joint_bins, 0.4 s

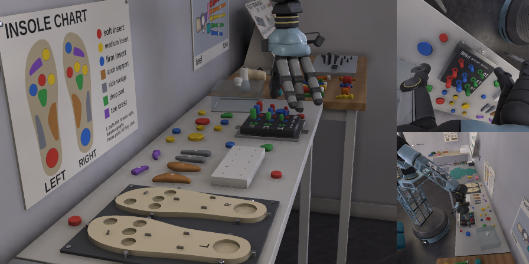R joints 41 57 33 83 -33 53 -140, 775 -268 879, -4 4 -100, -78 62 6, 151, tips 0 -88 177, 30 125 156, 0 86 178, -30 122 160. Torso joints 543. Base. Camera 154 814 1210, 61 -72 -32, -77 -64 -3

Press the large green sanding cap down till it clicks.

123 126 126 127 134 131 143 205 128 137 128 128 128 128 128 117 128 128 128 128 128 128 128 128
